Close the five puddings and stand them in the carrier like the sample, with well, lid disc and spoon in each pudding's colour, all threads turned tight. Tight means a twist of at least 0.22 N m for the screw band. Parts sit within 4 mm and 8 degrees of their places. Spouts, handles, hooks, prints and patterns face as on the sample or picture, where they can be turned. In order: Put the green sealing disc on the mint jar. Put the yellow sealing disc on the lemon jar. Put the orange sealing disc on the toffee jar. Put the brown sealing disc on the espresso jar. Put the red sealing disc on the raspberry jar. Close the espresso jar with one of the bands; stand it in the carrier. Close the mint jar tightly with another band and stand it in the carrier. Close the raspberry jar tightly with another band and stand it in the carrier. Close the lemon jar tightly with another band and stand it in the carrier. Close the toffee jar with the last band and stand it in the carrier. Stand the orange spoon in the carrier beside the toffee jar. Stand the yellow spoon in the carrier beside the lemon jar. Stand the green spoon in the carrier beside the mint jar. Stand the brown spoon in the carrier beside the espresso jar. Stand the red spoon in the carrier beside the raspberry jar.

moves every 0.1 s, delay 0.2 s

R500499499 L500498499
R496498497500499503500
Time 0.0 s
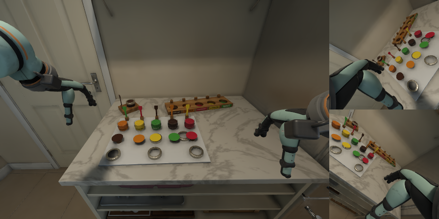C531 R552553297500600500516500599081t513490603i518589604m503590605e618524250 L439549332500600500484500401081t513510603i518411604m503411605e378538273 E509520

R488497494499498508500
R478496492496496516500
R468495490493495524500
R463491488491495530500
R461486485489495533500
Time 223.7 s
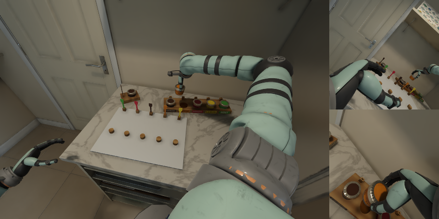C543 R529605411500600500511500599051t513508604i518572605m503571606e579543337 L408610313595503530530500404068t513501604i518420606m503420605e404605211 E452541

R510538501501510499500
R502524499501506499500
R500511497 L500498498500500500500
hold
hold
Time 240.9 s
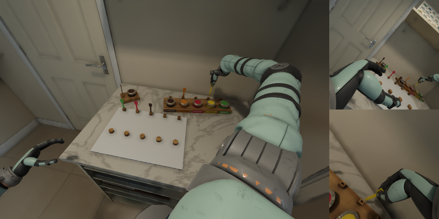C543 R580609428500600500503500600000t514534604i517546605m504544603e585546333 L408610313595503530530500404068t513501604i518420606m503420605e404605211 E452541

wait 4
R500500497500496500500
R501502496500493500500
R501504496500491500500
R500506496500490500500
R499507497500493501500
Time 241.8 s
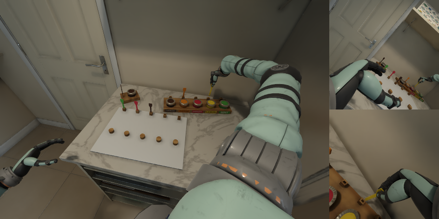C543 R580610427500600500495500600000t514534604i517546605m504544603e586548333 L408610313595503530530500404068t513501604i518420606m503420605e404605211 E452541

R500506497
R500505498
R500504498
hold
hold
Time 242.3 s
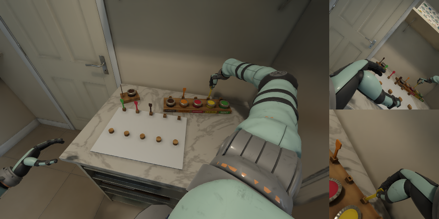C543 R579614427499600499487500599000t514534604i517546605m504544603e586552333 L408610313595503530530500404068t513501604i518420606m503420605e404605211 E452541

hold
R500502498
R500506498
R500507498
R500506498
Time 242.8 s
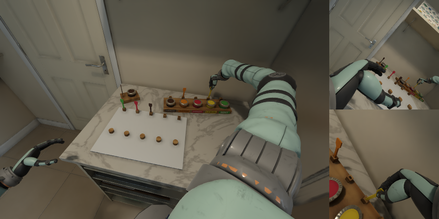C543 R580616427499600499487501599000t514534604i517546605m504544603e586554333 L408610313595503530530500404068t513501604i518420606m503420605e404605211 E452541

hold
R500499498
hold
hold
R500497498t499500500i500498500m500500501
R500496498t499500500i500499500
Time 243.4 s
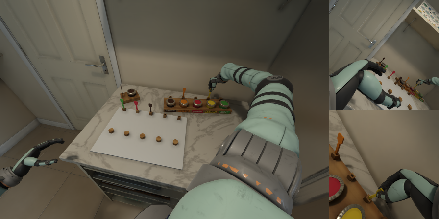C543 R579619427499600499487500599000t514534604i517546605m504544603e586556333 L408610313595503530530500404068t513501604i518420606m503420605e404605211 E452541

R500496498t501500500i500501500m500500499
R500495498t501500499m500501499
R500488498t501499499i500502499m500502499
R500479499t500498500i500502500m500503500
R498467499500500499500t500493500i500506500m500506501
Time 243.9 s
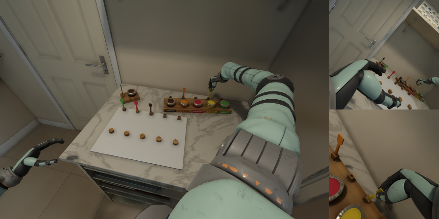C543 R579617427499600499487501599002t514532604i517547605m504546603e586555333 L408610313595503530530500404068t513501604i518420606m503420605e404605211 E452541

R494457499500501499500t499488501i500511501m500513502
R484449501500502499500t499489500m499510502
R473448503500502499500m499507501
R460458506500503498500
R450470507500503498500i501501500
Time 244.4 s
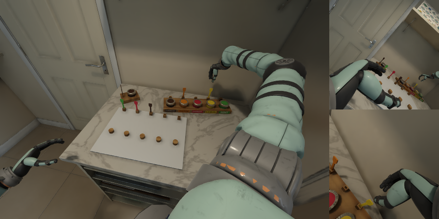C543 R574597428501600499489501599024t513521605i517558606m504558605e584543333 L408610313595503530530500404068t513501604i518420606m503420605e404605211 E452541

R443482507500503498500
R440490506501504498500
R438494504501504498500
R437496500501504498500
R437497497501504498500
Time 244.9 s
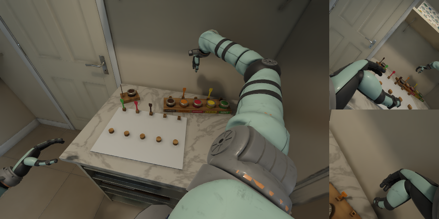C543 R546586432505600499496501600027t513519604i518559606m504559605e575546340 L408610313595503530530500404068t513501604i518420606m503420605e404605211 E452541

R438497494501504498500
R438497492501504498500
R439498489500504498500
R439498486500504498500
R440498484500504498500
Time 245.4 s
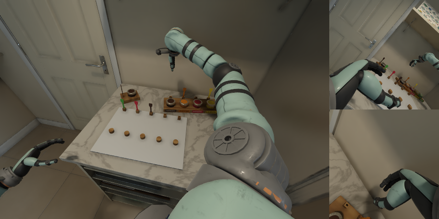C543 R512585431510600499504500600027t513519604i518559606m504559605e555554349 L408610312595503530530500404068t513501604i518420606m503420605e404605211 E452541

R441499481500504498500
R442499478500504498500
R444498475500504498500
R444498472500504498500e452496491
R446498470500503499500
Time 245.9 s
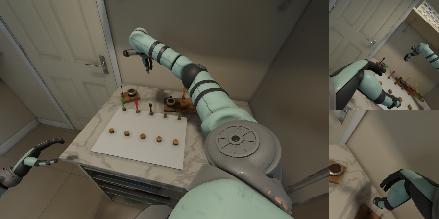C543 R476585421514599498513501599027t513519604i518559606m504559605e524556351 L408610312595503530530500404068t513501604i518420606m503420605e405605211 E452541

R447498469500503499500
R450501468500503499500
R455503468500502499500
R468505475500501499500
R482505484
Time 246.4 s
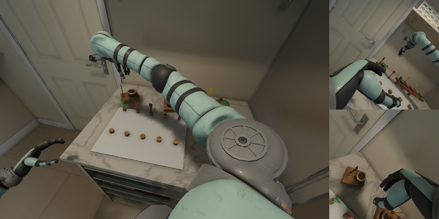C543 R450586407516599497518500598027t513519604i518559606m504559605e503555346 L408610313595503530530500404068t513501604i518420606m503420605e405605211 E452541

R493502492
hold
R503499499
hold
hold
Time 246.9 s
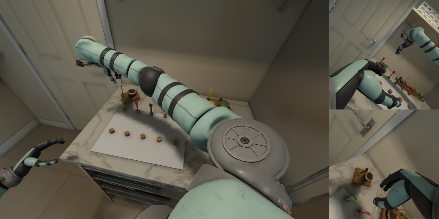C543 R442588401517598497519500598027t513519604i518559606m504559605e494555341 L408610313595503530530500404068t513501604i518420606m503420605e405605211 E452541

hold
hold
R503499498
hold
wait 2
R501497498 L501500499
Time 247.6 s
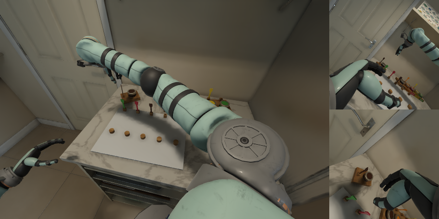C543 R443589402517598497519500598027t513519604i518559606m504559605e495555341 L408610313595503530530500404068t513501604i518420606m503420605e405605211 E452541

Re497499499 L501503499e502505503
Re498503501 L500506499e504512504
R502498498e498507502 L500510499e503517504
Re498508503 L501512499e502519503
R501496499e498510503 L501514499e502522503
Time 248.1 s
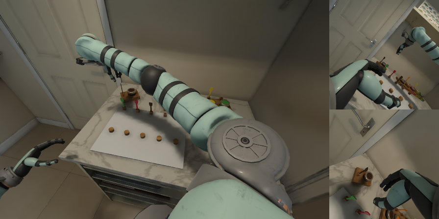C543 R443585401517598496519500598027t513519604i518559606m504559605e496554341 L409611312595503530530500404068t513501604i518420606m503420605e407606211 E452541

R501496498e497511504 L501516499e501524503
Re497513504 L500517499e500525502
Re497513504 L500517499e499525502
Re496512504 L501517499500500500500e499525501
R501498498e496511504 L501516499e499523501
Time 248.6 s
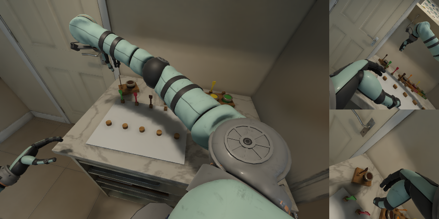C544 R446575398517598497519500598027t513519604i518559606m504559605e499549341 L412610309595503530530500404068t513501604i518420606m503420605e410607209 E452541

R502498498e496510503 L501513499e499520502
R502498498e496509502 L501511499e499517502
Re496507501 L501508498e499513502
R502500498 L500505498e499509502
Le500504502
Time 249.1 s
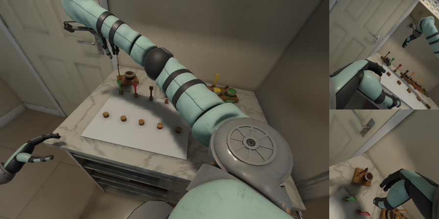C546 R450565395517598497519500598027t513519604i518559606m504559605e502545340 L416609306596503529529500404068t513501604i518420606m503420605e413610205 E452541

L501499499
R501498497
hold
hold
R501501498
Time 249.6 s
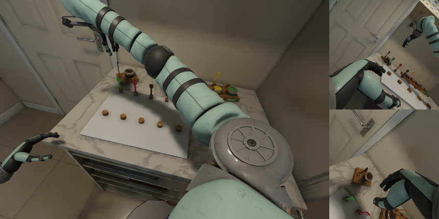C546 R451563395517598496519500598027t513519604i518559606m504559605e502545341 L416608306596503529529500404068t513501604i518420606m503420605e414611205 E452541

R501507499
R501515499
R502529498
R502543498
R502548499
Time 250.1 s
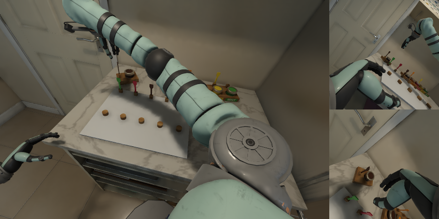C546 R451569395517598497519500598027t513519604i518559606m504559605e502547341 L416608306596503529529500404068t513501604i518420606m503420605e414611205 E452541

R501546498
R501534498
R501520498
R501508498
hold
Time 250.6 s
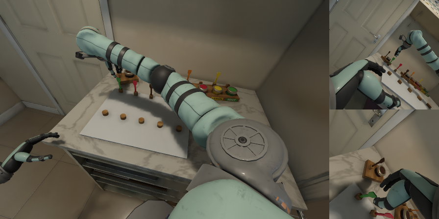C546 R451592395517598497519500598027t513519604i518559606m504559605e506560342 L416608306596503529529500404068t513501604i518420606m503420605e414611205 E452541

hold
R501504498500501500500
R502510499
R502511499
R502510499
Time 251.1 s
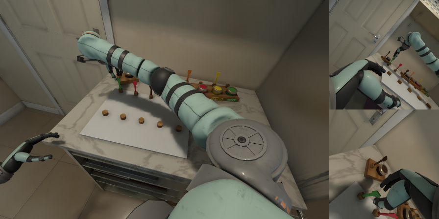C546 R451596395517598496520500598027t513519604i518559606m504559605e507563342 L416608306596503529529500404068t513501604i518420606m503420605e414611205 E452541

R501506498
hold
hold
hold
Rt500512500i500491500m500490501
Rt500515500m500489500
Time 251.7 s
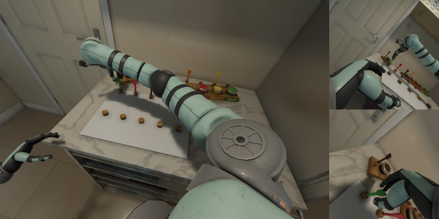C546 R451599395517598496520500598027t513519604i518559606m504559605e507564342 L416608306596503529529500404068t513501604i518420606m503420605e414611205 E452541

Ri500490500m500488499
Ri499490498m500492498
hold
Rt500502500m500497499
Rt500504499i500494499m500496499
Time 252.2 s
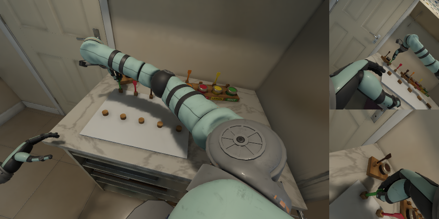C546 R451599395517598496520500598001t513533604i518547605m503546604e507564341 L416608306596503529529500404068t513501604i518420606m503420605e414611205 E452541

Rt501506498i500493498m500495498
Rt501508497i500492497m501495498
Rt502510495i500492496m501495497
Rt502513494
Rt502515493i499493496m500496497
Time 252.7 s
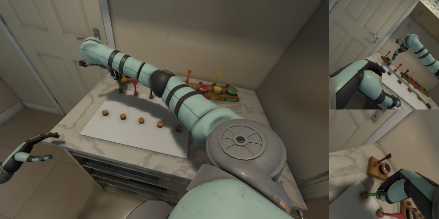C546 R451599395517598496520500598000t513532605i518543605m504543604e507564341 L416608306596503529529500404068t513501604i518420606m503420605e414611205 E452541

R501497499
R501490499
R501480498
R503469498
R505459498e500480502
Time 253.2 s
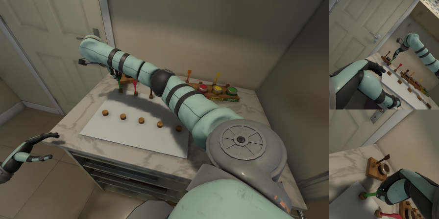C546 R451596395517598496520500598000t513533603i518544604m504544603e507563341 L416608306596503529529500404068t513501604i518420606m503420605e414611205 E452541

R514451500501499500500e507477506
R525448502
R539456505500499500500
R550468507499499500500
R557481508499498500500e553490512
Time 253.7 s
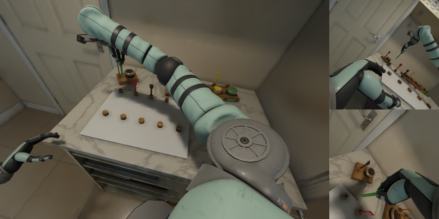C546 R459573396517599498519499598000t513533603i518544604m504544603e511554345 L416608306596503529529500404068t513501604i518420606m503420605e414611205 E452541

R561491509e558491509
R562496509500499499500
R561498508500498499500
R560499508
R561498508499499500500
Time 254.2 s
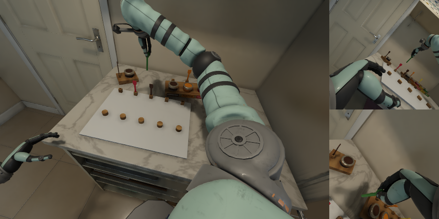C546 R490566401517599498516499599000t513533603i518544604m504544603e540549349 L416608306596503529529500404068t513501604i518420606m503420605e414611204 E452541

R561498508499498500500
R560499508e545496483
R561499509500499499500e541490481
R560498509500498499500e539480477
R555497507500498500500e533476476
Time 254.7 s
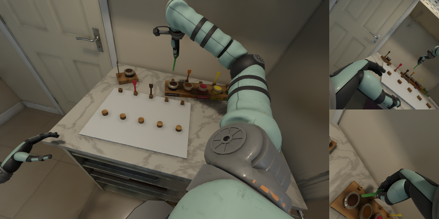C546 R524566406517599498512500599000t513533603i518544604m504544603e569546342 L416608306596503529529500404068t513501604i518420606m503420605e413610205 E452541

R548499505500498500500e524490482
R548499506e518517491
R555499507500499499500
R562499508500499499500
R563500508500499499500
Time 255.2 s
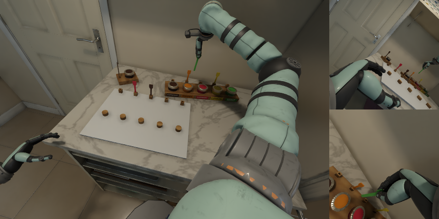C546 R552566412517599499508500600000t513533603i518544604m504544603e585542332 L416608306596503529529500404068t513501604i518420606m503420605e413611205 E452541

R562500507500499499500
R560500507500499499500
R560503508500499499500
R559510508500499499500
R553520507
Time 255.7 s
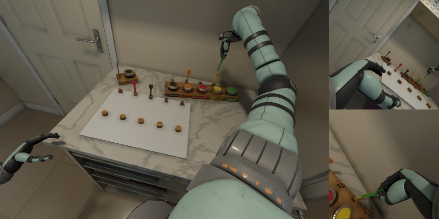C546 R586567416516599499505500600000t513533603i518544604m504544603e591555329 L416608306596503529529500404068t513501604i518420606m503420605e413611205 E452541

R542532505501499499500
R529536503
R514529501
R504518499500500499500
R500507498
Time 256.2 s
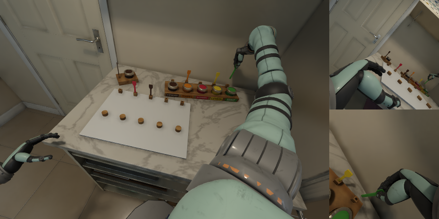C546 R609581420517599500503500600000t513533603i518544604m504544603e591559328 L415608306596503529529500404068t513501604i518420606m503420605e413611205 E452541

hold
hold
hold
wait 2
R498497498
hold
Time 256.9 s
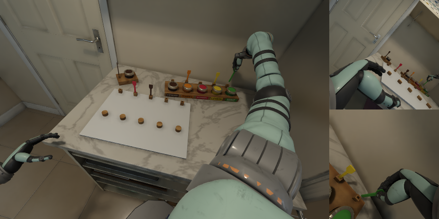C546 R609585420517598500503500600000t513533603i518544604m504544603e591562328 L415608306596503529529500404068t513501604i518420606m503420605e413611205 E452541

R499498498
hold
hold
R501501498500497500500
R502504497500494500500
R501506496500493500500
